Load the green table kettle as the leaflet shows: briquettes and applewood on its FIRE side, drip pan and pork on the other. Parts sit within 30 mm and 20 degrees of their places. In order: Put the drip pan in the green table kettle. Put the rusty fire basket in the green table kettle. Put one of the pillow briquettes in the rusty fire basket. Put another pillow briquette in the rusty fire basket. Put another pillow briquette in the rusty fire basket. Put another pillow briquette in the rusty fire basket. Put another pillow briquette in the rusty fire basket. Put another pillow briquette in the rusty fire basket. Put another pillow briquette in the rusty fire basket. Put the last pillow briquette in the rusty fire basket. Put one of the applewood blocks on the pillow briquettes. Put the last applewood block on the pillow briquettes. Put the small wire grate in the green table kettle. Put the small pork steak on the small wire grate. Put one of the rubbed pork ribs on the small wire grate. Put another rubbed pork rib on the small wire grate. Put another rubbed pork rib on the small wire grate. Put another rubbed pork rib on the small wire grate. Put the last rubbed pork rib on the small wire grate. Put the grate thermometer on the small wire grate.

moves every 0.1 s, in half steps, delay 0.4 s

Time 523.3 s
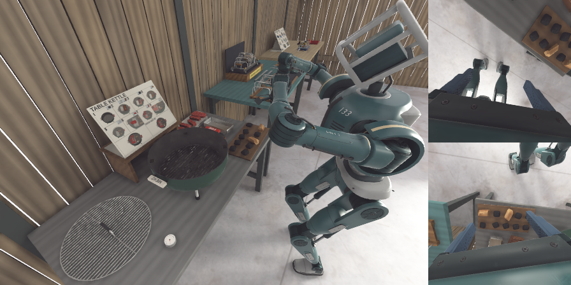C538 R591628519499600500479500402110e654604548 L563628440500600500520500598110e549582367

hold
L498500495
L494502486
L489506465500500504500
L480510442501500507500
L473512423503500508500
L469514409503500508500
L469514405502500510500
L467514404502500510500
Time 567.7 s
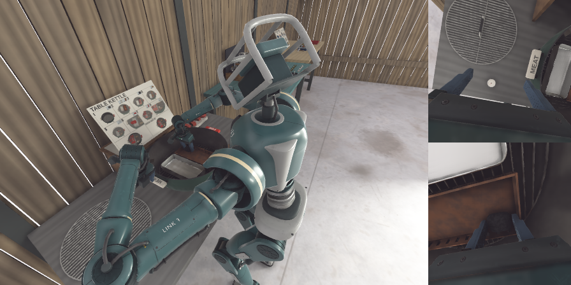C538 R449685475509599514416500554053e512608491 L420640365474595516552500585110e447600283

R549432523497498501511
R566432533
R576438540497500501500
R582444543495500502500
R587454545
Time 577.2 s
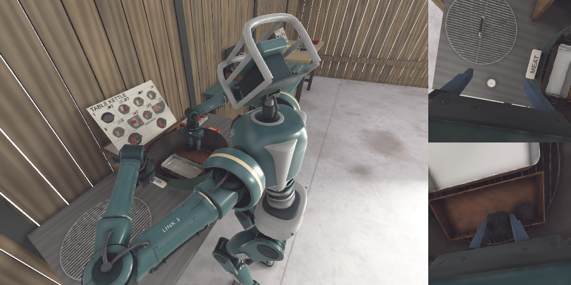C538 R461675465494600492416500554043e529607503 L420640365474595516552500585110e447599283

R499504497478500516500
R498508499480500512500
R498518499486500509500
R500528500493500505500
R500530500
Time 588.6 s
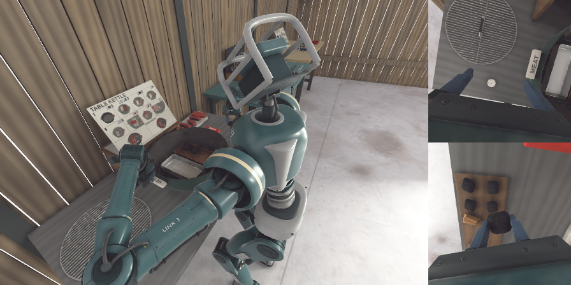C538 R517668513500600501403500523043e591604506 L420640365474595516552500585110e447599283

R431480421500514500500
R427496419499514502500
R430512418499514502500
R433528422500514500500e401500491
R436542428500514500500e408502486
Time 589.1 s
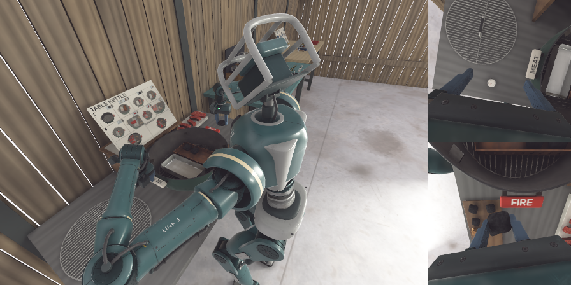C538 R500654493501600501406500535043e573599510 L420640365474595516552500585110e447600283

R439556432499514502500e411516480 Le500500500
R443564436499512502500
R454562446499510502500
R465558459500508500500
R479540475
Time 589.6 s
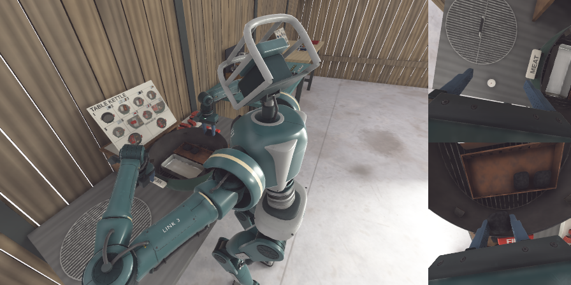C538 R482659472501600500412501547043e547598509 L420640365474595516552500585110e447600283

R489526490
hold
R500504500
hold
hold
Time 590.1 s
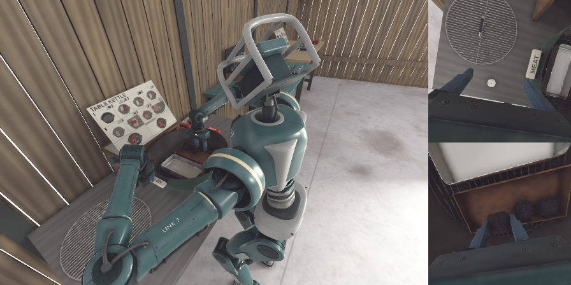C538 R471674459501600500416501554043e530605503 L420640365474595516552500585110e447600283

R501504503501500503500
R501510507
R503518508500502500500
R503522506500502500500
R503526504
R501526503
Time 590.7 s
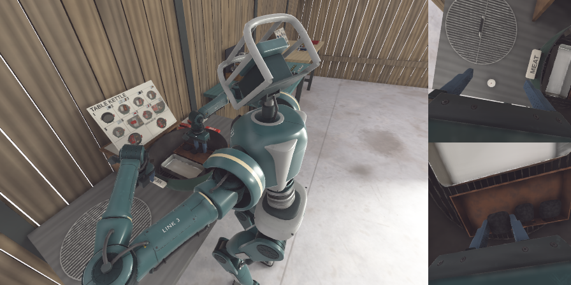C538 R470675459500600500416500554043e530606503 L420640365474595516552500585110e447600283

R501524503
R502522505
R503518506
R504512505
R503506504
